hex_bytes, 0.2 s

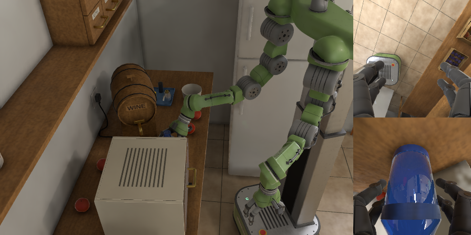R -89 1198 1182, -50 75 -43, 66 1 -75, 92, tips 19 -55 146, 18 53 147, -18 51 147, -18 -53 147. L 284 1155 773, 0 100 0, -95 0 -30, 106, tips 18 61 147, 18 -61 147, -18 -61 147, -18 60 146. Base. Camera 1286, -3 65 76, 100 4 0

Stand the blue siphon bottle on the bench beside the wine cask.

7FE8007FD80A7F88081E57FA7DA80180083080180083F8038007CB801800800800800800800294800800800800800800800800800800800800800800800
